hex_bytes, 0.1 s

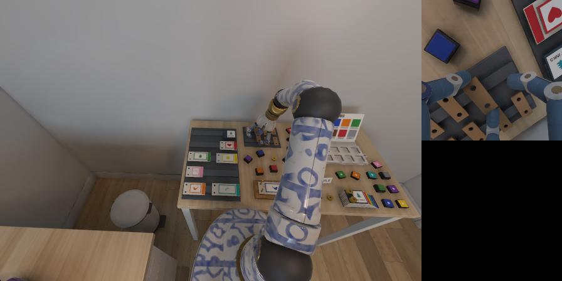R 230 694 579, -25 97 1, -45 -13 88, 54, tips 0 -37 146, 26 15 145, -32 20 147. Base. Camera 743, 0 78 62, 100 0 0

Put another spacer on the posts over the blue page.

88C75C7A3800800800B92800800800800800800800800800800800800
